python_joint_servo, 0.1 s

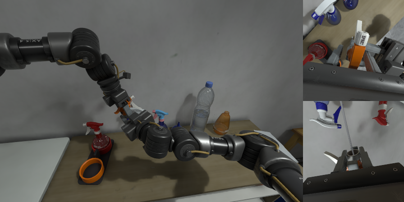R joints 69 10 -85 114 3 -62 56, 538 151 277, 73 66 -18, -68 69 -25, 32. L joints 119 30 -107 101 -65 27 124, 535 151 285, 5 -30 -95, -68 -71 18, 56. Torso joints 673. Camera 129 8 630, 83 8 -56, 10 -100 0
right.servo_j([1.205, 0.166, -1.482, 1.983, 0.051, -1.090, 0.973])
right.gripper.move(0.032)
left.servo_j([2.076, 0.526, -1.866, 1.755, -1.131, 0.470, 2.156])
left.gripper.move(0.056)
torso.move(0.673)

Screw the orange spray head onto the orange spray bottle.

right.servo_j([1.205, 0.167, -1.482, 1.984, 0.052, -1.090, 0.973])
right.gripper.move(0.022)
left.servo_j([2.078, 0.526, -1.866, 1.754, -1.131, 0.470, 2.156])
left.gripper.move(0.016)
